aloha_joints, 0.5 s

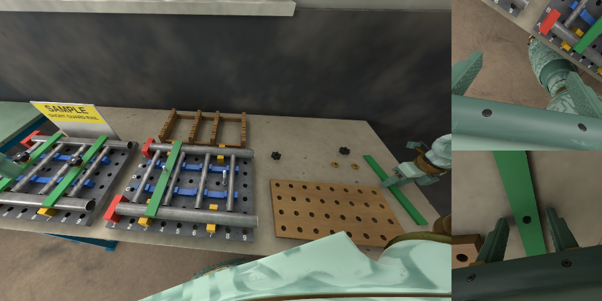R joints 55 96 -93 69 130 -59 -8, 233 -712 -4, 1 0 -100, -20 -98 0, 50. L joints 169 66 -141 123 -97 114 -172, 347 332 327, 0 -1 -100, 0 -100 1, 110. Torso joints 336. Base. Head -15 51. Camera 140 -20 525, 61 -16 -77, -26 -97 0
[2.954, 1.155, -2.453, 2.142, -1.702, 1.993, -3.006, 1.00, 0.957, 1.680, -1.615, 1.211, 2.265, -1.032, -0.143, 0.45, 0.336, 0.000, 0.000, 0.000, -0.261, 0.883]

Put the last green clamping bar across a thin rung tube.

[2.954, 1.155, -2.454, 2.142, -1.702, 1.993, -3.006, 1.00, 0.952, 1.669, -1.623, 1.198, 2.272, -1.021, -0.153, 0.09, 0.336, 0.000, 0.000, 0.000, -0.261, 0.883]
